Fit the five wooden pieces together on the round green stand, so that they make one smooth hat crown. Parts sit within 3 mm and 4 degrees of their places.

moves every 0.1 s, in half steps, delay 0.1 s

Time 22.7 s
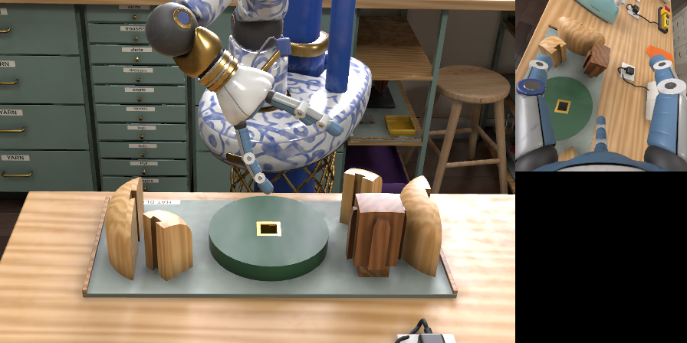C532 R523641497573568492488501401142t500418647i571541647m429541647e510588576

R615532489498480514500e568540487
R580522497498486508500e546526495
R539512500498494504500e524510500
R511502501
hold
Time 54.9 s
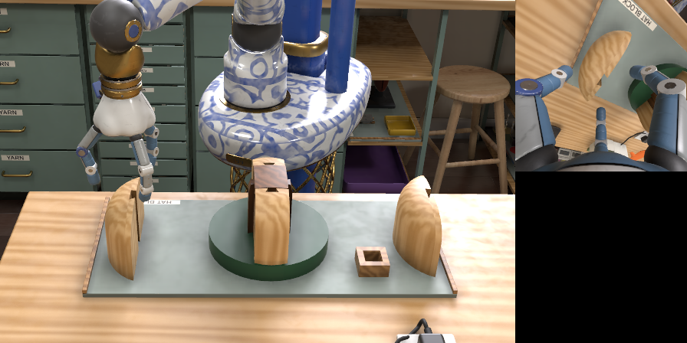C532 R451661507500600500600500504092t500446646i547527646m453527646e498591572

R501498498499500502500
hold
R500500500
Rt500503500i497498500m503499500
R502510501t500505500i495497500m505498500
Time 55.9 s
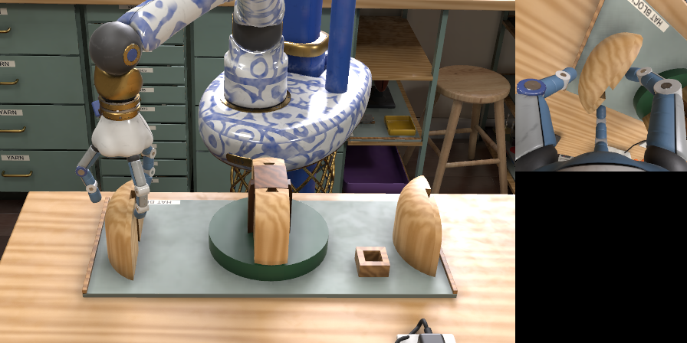C532 R451670507499600500600501504079t500453646i541524646m459524646e499593571

R499516502t500505500i496498500m504498500
Rt500505500i496498500m504498500
Rt500505500i496498500m504498500
Rt500504500i496497500m504497500
Rt500499500i501500500m504497500
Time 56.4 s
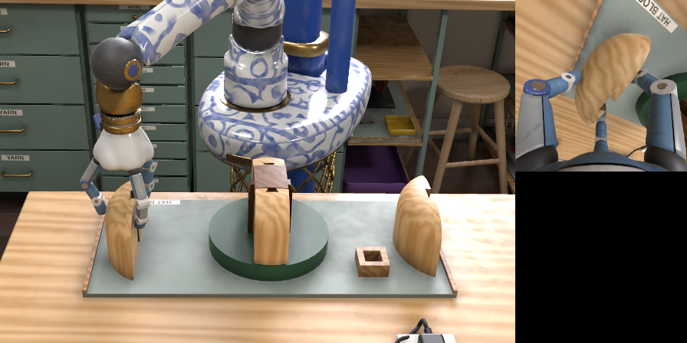C532 R451674507499600500600501504066t500460646i535521646m464521647e499594570

R500500500t500499500m504497500
Rm501499500
Rt500507499i492495499m507496499
Rt500513497i484490496m514491496
Rt500517495i479487493m519488493
Rt500517496i484488495m515488494
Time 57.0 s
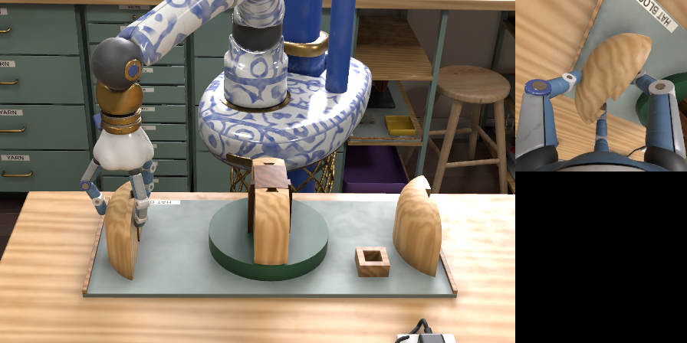C532 R451674507499600500600501504059t500461646i532520646m470519646e499594570

Rt500520495i489488496m512487495
Ri494488497m507487496
Rt500519495i495487497m506486496
R498496499
R498478499i495485497m505485496e504498502
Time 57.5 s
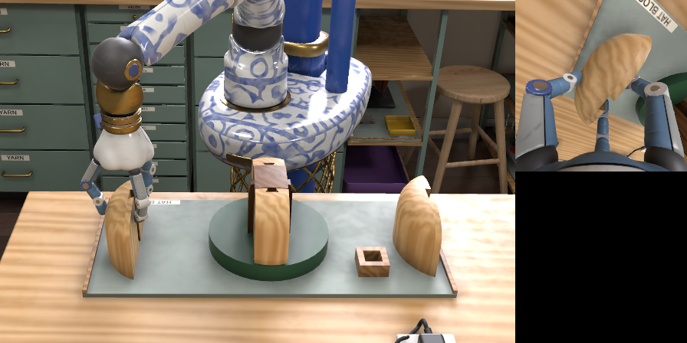C532 R451674507499600500600501504049t500462647i524519644m477518644e499594570

R502454501e506490507
R516422503i496486497e509476519
R536398503i497486497m504486497e514468526
R567390507e532460536
R600392508499500502500i498486497m503485497e548458544
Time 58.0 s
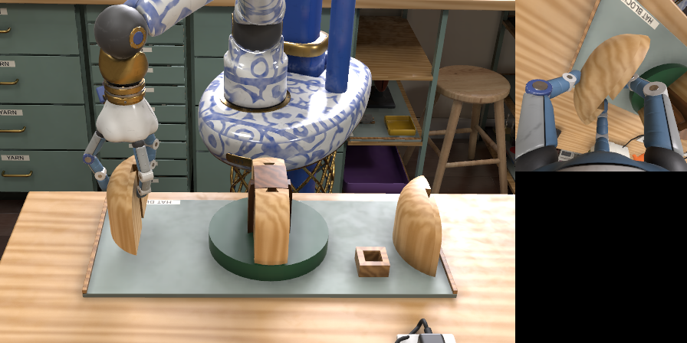C532 R454659507499600500600501503049t500460647i524517645m477517645e501590573

R620400511e555460547
R628414512t500521494i499486497m502485497e554466545
R626444513502500501500
R618474512i500485497
R588492509
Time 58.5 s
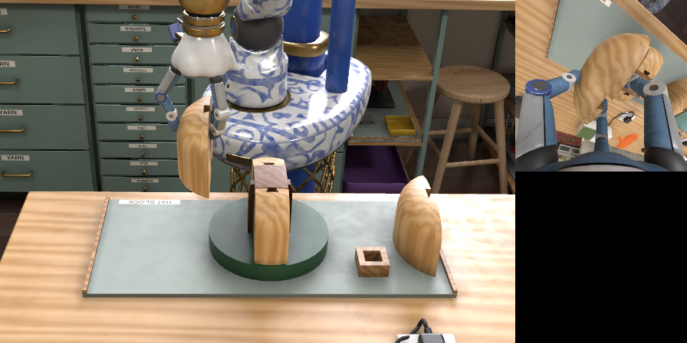C532 R485636509497600499600503503050t500460647i524516645m476516645e515580585

R555498505500500500500
R525500503
R508498502
hold
hold
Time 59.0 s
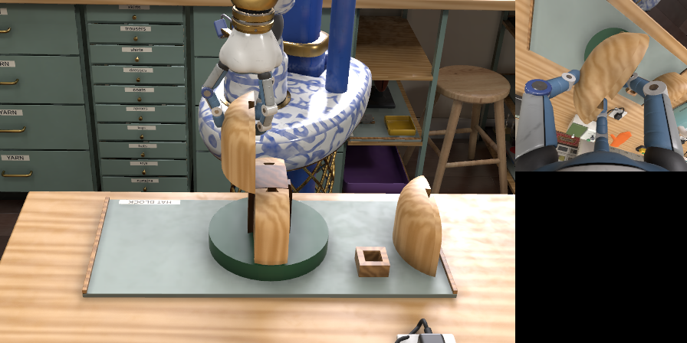C532 R498635511496600499600504503050t500459647i525516645m477516645e521578590

R498508499502500501500
R499516497503498503500
R499518497
R500514500
R500516500
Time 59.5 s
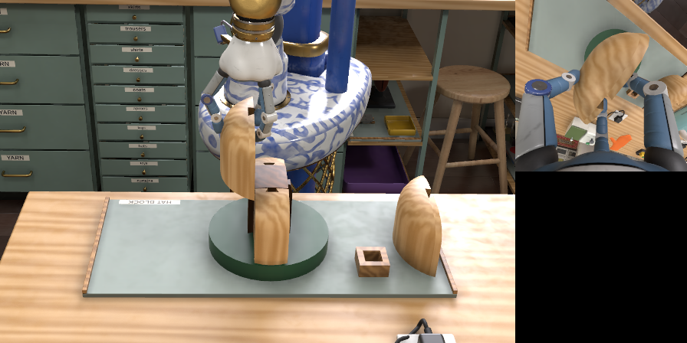C532 R498638510495600501600505504050t500459647i525516645m477516645e521579588

R500520500
R500522500e510506498
R500522500
R502524501
R502526501
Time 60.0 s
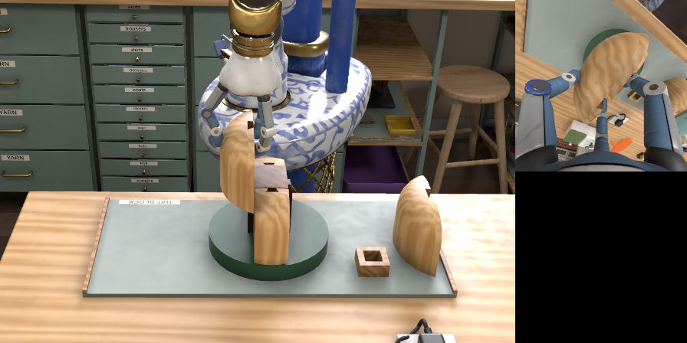C532 R498644510495600501600505504050t500459647i525516645m477516645e523580588

R501534503
R500540500
R500536500500502500500t500522493i500487498
R499528502
R501518503
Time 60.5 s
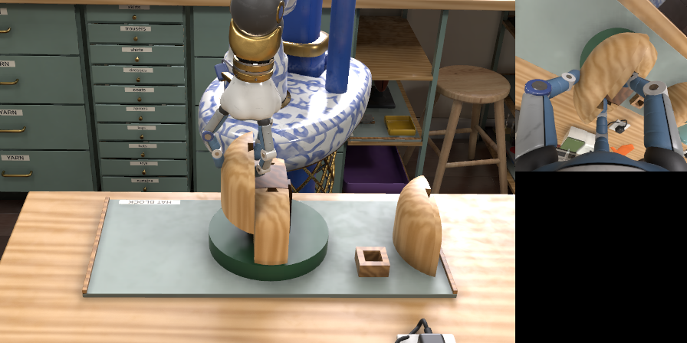C532 R498654510495600501600505504050t500459647i525516645m477516645e524581587

R500510500
R500502500
hold
Rt500521494i487492494m511491494
hold
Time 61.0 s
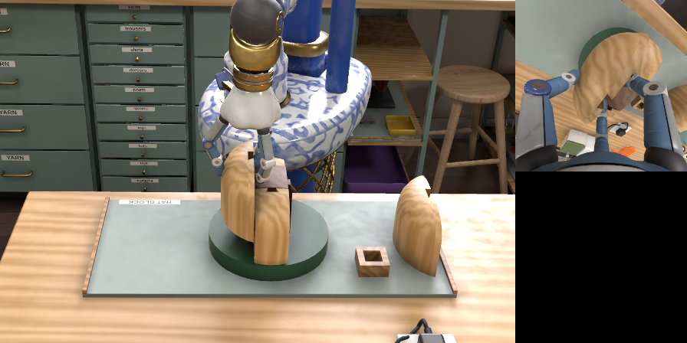C532 R498657510495600501600505503050t500459647i525516645m477516645e524582587

R499500502t500516496i491493496m508493496
Rt500505499i500497500m501496499
R500496500t500498500i505499501m497498501
Rt500498500i506500501m496499501
Rt500498500i506500501m496500501
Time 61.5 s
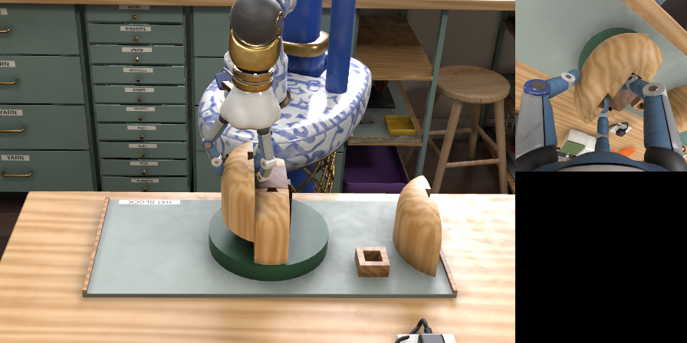C532 R498657510495600501600505503049t500458647i523517645m478517645e524582587

Rt500497500m496501500
R502498501t500493500i511505501m488506501
R517488501t500489500i515508501m483508501
R537478501t500487500i518509501m481509501
R567482502t500492500e528498515
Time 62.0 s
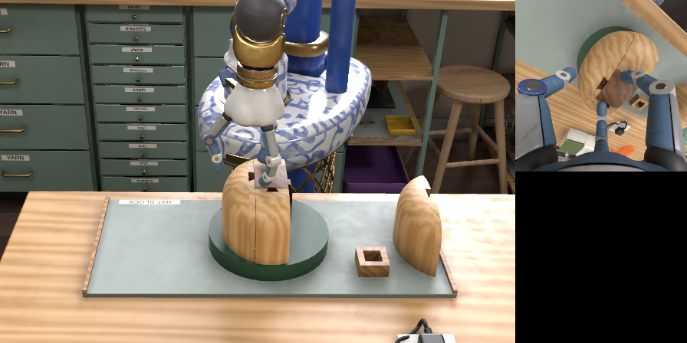C532 R501655510495600501600505503075t500449647i537522646m464522646e524581587

R595492504501500498500t500498499e538502517
R614498506t500502500m496502500e540506518
R620500506499500497500e541508516
R623500505e540512514
R623500505500500496500e541516508
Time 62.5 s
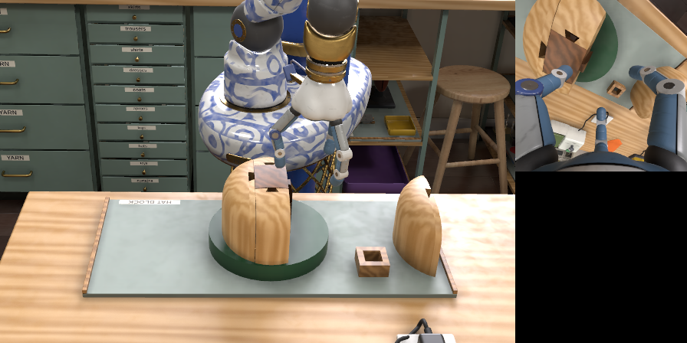C532 R529653512496600500600504503092t500446647i546527647m453527646e534582592

R623500505
R621502505500500496500
R617514505
R606526504
R577536504
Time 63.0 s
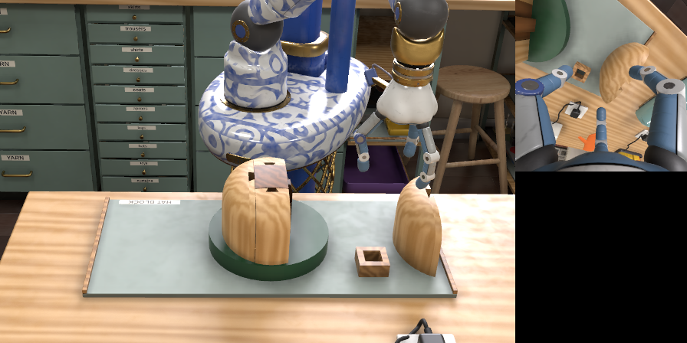C532 R561655513498600500600502503092t500446647i546527647m453527646e544588592

R547538504
R522524501500500496500e515514500
Re506506501
hold
R498498499500500500500
